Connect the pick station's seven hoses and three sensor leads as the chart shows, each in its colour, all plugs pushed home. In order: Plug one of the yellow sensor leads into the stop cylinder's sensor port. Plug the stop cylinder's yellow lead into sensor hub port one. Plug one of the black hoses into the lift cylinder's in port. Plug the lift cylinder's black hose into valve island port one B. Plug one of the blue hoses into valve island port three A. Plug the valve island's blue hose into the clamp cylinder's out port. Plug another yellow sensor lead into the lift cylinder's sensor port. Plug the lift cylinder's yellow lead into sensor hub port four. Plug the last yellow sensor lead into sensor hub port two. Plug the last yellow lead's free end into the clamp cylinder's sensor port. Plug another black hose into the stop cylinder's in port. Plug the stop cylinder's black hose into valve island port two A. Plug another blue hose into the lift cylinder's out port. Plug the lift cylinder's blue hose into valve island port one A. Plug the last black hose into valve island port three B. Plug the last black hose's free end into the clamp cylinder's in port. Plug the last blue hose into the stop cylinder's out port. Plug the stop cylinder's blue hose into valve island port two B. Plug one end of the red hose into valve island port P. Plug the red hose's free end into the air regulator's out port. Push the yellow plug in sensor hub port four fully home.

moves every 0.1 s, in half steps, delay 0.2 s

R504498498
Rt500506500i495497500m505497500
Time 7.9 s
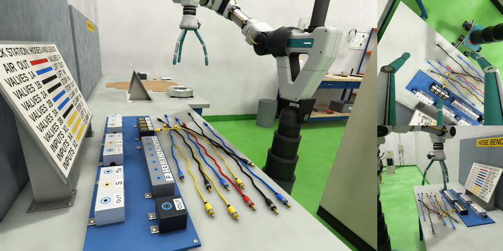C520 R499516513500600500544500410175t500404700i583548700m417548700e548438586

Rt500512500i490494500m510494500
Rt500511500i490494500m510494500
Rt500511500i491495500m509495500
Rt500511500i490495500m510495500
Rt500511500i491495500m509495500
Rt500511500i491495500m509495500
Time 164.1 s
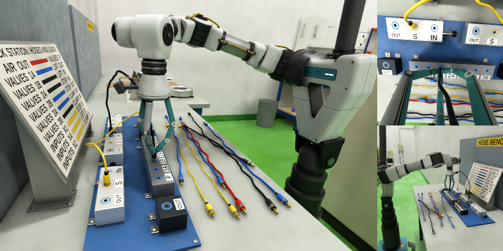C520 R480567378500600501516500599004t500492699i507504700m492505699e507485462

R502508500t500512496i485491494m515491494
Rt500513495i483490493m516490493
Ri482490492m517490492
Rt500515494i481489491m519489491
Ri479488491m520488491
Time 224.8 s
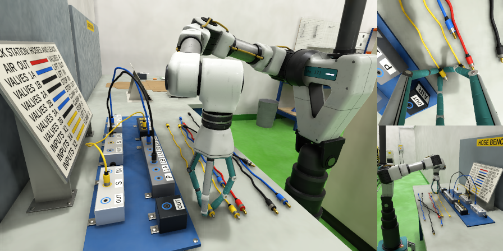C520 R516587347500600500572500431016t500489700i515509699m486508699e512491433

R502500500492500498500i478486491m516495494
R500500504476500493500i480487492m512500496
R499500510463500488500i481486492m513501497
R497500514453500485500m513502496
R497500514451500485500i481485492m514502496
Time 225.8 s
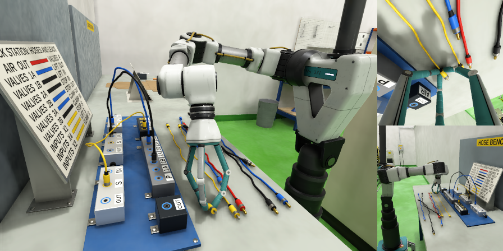C520 R516587347510593464571468437007t500493697i514508699m493502697e504500460

R499504510449500485500t500511496i477488491m514492494
R499504510449500485500
R500500508457500488500
R498492504
R500474500492500498500
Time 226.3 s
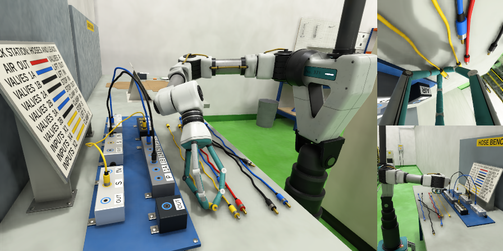C520 R516586348520571432566439455006t500494697i514509700m494502697e504520483

R504454494512500503500
R504442492526500507500
R507438490534500510500
R504448492530502510500
R502466496520502507500
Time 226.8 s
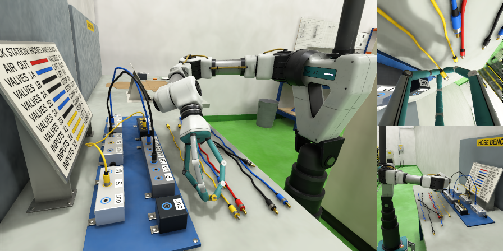C520 R516580348520571432565439455006t500494697i513509699m494501697e505521486

R502484498
R502494500504500502500
hold
Ri479485491m515495494
R500492500502500500500
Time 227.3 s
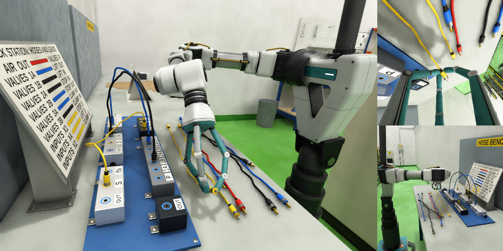C520 R516575348517579441567447449006t500494697i513509699m494501697e504509479

R492470504506498502500
R481442509514496505500
R469404518522494507500
R459374524530494510500
R452356527533492512500
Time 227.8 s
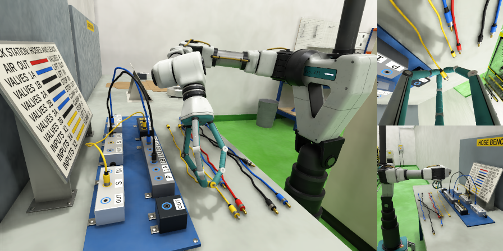C520 R514570349517581444568450447006t500494697i513509700m494501697e504506478

R450348531537492512500
R446350533539490514500
R438356539545490516500
R423378546553488521500
R411398555561486525500
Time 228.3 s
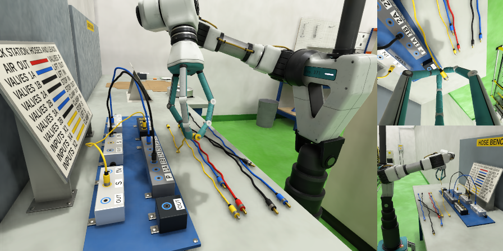C520 R503543357512593466575468442006t500494697i513509700m494501697e507486471

R401418561566486532500
R394428566570484534500
R392438570572484538500
R390448572572484540500
R388468574572484542500i480484491m515496494
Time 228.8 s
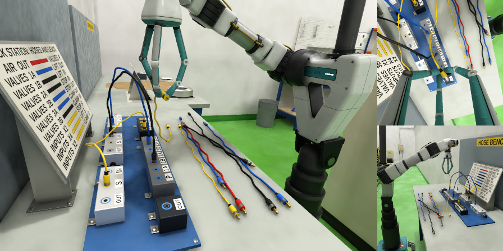C520 R483525371497600507583507444006t500494697i513509700m494501697e515468451

R388484578572484544500
R386498580572482546500
R388512580572482548500
R396542575566482546500i478486490m514494494
R410578565558484543500e494536472
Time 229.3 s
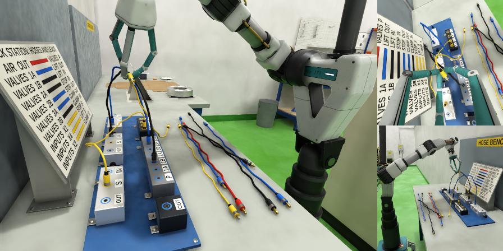C520 R459519390469581550580551468006t500494697i514509700m494501696e524464433

R433616548544486534500
R456642534533490526500
R473658521525492519500e467598480
R481662515519494515500e465612478
R489648509513494511500e469608480
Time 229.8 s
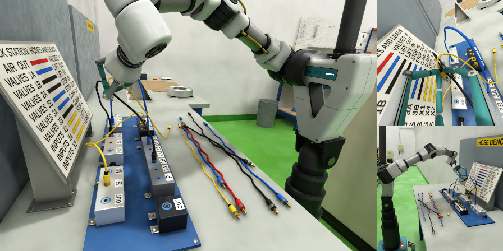C520 R443533402448551569567574495006t500493697i513509699m493500696e523471428

R496626506e475598485
R500594502504498504500e482578495
R502568502
R502540502
hold
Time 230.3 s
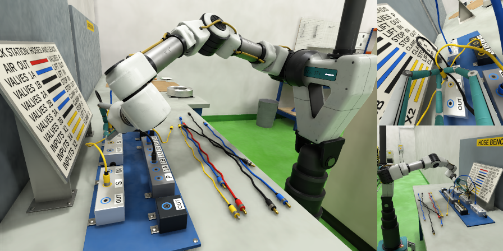C520 R440562404443540571561579504006t500493697i513509699m493500696e517490424

hold
hold
hold
hold
R502504500
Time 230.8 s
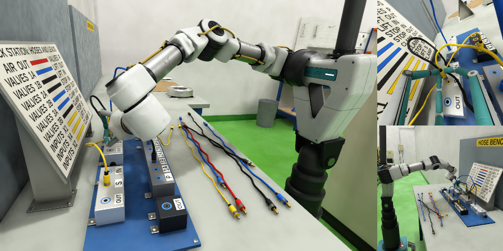C520 R439566405443540571561579504006t500493697i513509699m493500696e516494424

R500510502
R500514504
R500514504502500498500
hold
hold
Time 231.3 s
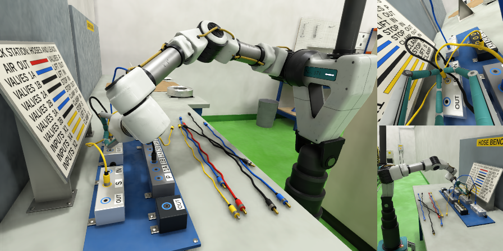C520 R439568405443540571561579504006t500493697i513509699m493500696e516495424

R502498500500500500500
hold
hold
R500498500
R498500502
R498502504
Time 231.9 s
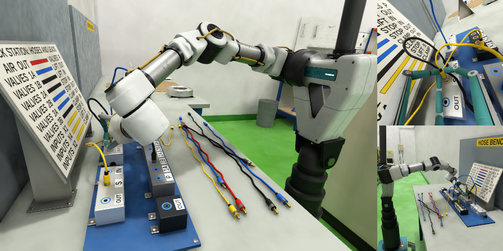C520 R439569405443540572562579505006t500493697i513509699m493500696e515496424

R498504504
hold
R500502500
R502502498
R506504496
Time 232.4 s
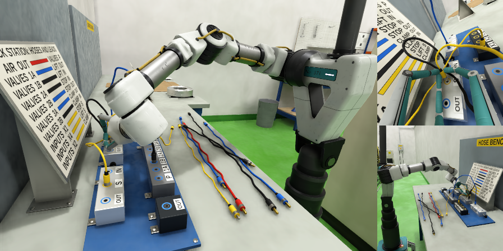C520 R438569406443540572562579505006t500493697i512509699m493500696e515497424

R508504494498500500500
R508506492
hold
R506504494500500500500
hold
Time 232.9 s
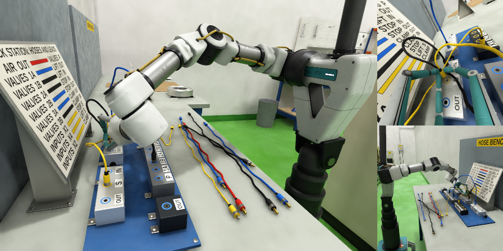C520 R438570406443540572561579504007t500492697i513508699m494499696e515497424

hold
hold
hold
R508502494492500494500t500515495i476487490m516496494
R510500493487500489500t500516494i475486489m517495492
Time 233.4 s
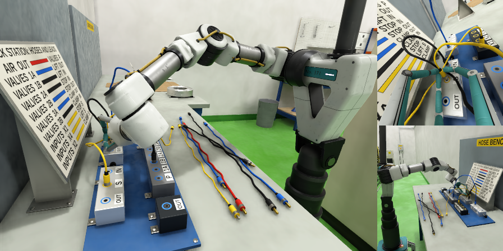C520 R439570405443540572561579504007t500492697i513507699m494499696e516498423

R513498491481500483500
R515500491481500483500m518495492
R511500491485500487500
R510502493490500491500
hold
